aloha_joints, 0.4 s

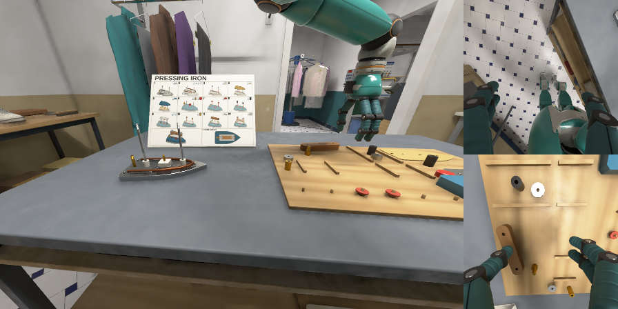R joints 104 47 113 104 83 80 -72, 167 -640 98, -1 2 -100, -57 82 2, 88, tips 0 -53 146, 12 53 146, -12 52 147. L joints 102 64 -44 119 -62 112 -4, 338 155 307, 0 -1 -100, 0 -100 1, 126, tips 0 75 145, 12 -74 147, -12 -74 147. Torso joints 466. Base. Head -52 23. Camera 165 -72 211, 57 -72 -39, -78 -62 0
[1.775, 1.112, -0.773, 2.082, -1.087, 1.947, -0.063, 1.00, 0.000, 0.075, 0.145, 0.012, -0.074, 0.147, -0.012, -0.074, 0.147, 1.812, 0.813, 1.981, 1.823, 1.441, 1.389, -1.256, 0.70, 0.000, -0.053, 0.146, 0.012, 0.053, 0.146, -0.012, 0.052, 0.147, 0.466, 0.000, 0.000, 0.000, -0.901, 0.401]

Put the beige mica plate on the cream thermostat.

[1.776, 1.111, -0.774, 2.082, -1.087, 1.947, -0.062, 1.00, 0.000, 0.075, 0.145, 0.012, -0.074, 0.147, -0.012, -0.074, 0.147, 1.672, 1.097, 2.058, 1.578, 1.439, 1.387, -1.299, 0.70, 0.000, -0.053, 0.146, 0.012, 0.052, 0.147, -0.012, 0.053, 0.147, 0.466, 0.000, 0.000, 0.000, -0.899, 0.400]
